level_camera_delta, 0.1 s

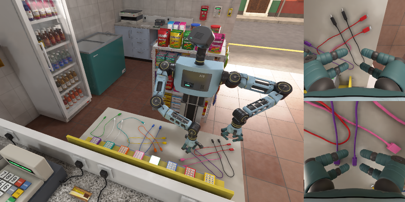R 275 996 721, 0 100 0, -75 0 -66, 21, tips 19 -19 109, 19 19 109, -19 19 109, -19 -19 109. L 528 868 711, 0 100 0, 94 0 -35, 25, tips 19 21 109, 19 -20 109, -19 -20 109, -19 20 109. Base. Camera 1013, 0 61 80, 100 0 0

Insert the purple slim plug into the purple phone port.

R499508499499501500501t500500500i500500500m500500500r500500500 L500500500500500500499i500500500m500500500r500500500
